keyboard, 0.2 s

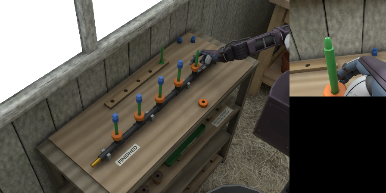R 224 989 1073, -64 71 -30, -43 0 90, 31, tips 10 18 104, 21 60 105, 6 63 106, -9 36 47, -18 35 43. Base. Camera 1960, 0 74 67, 100 -1 0

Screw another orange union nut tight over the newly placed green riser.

> e1 x15
